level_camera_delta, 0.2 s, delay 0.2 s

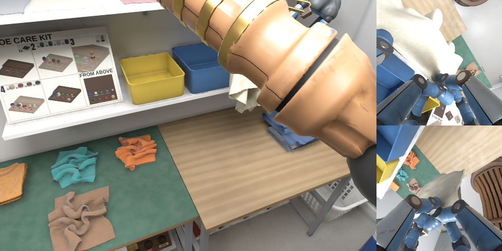R 331 293 774, -42 91 -5, 38 12 -92, 1, tips 0 -9 177, -21 0 142, -6 12 177, -47 0 179. L 184 295 713, -18 98 3, 48 12 -87, 5, tips 0 3 174, -21 0 142, 5 -22 179, -47 0 179. Base. Camera 920, 0 64 77, 100 -1 0

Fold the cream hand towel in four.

R497503506500500500499t500515490i500500501m506485492 L498503506500500500495t500494496i500500500m495513493r500500500 B554500498
